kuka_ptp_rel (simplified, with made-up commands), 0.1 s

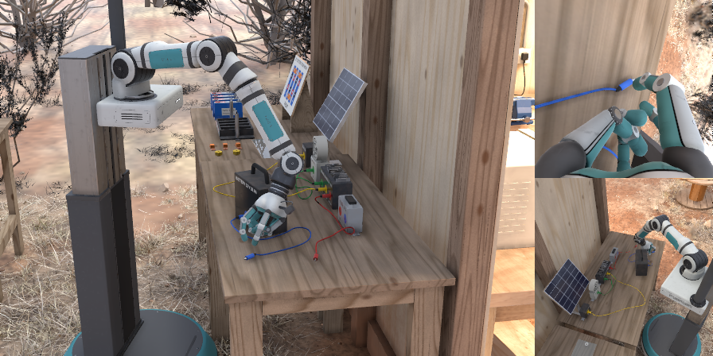R joints 23 73 73 -46 53 -151, 540 -360 42, -33 -49 -81, -92 34 18, 46, tips 0 32 91, 33 -11 147, 20 28 147, -16 22 108, 18 6 106. Torso joints 872. Base. Camera 886 -2178 897, -16 93 -33, 99 17 -1

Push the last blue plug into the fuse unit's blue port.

PTP_REL {A1 0.00, A2 1.41, A3 -1.44, A4 0.01, A5 0.01, A6 -0.03}
GRIP(43.6)
